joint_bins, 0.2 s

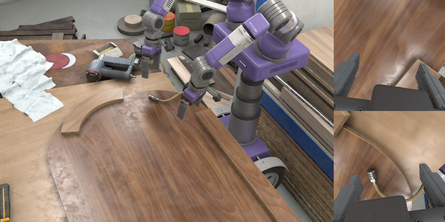R joints -18 52 -9 85 -5 37 67, 555 -21 109, 14 19 -97, -77 -60 -23, 94. L joints 22 39 12 95 -25 40 -61, 515 258 105, 13 -17 -98, -90 -43 -5, 94. Torso joints 321. Camera 1121 1291 1234, -32 -65 -69, -90 43 1

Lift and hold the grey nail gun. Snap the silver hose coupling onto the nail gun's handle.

149 128 135 117 121 131 94 254 118 134 131 130 137 113 149 255 129
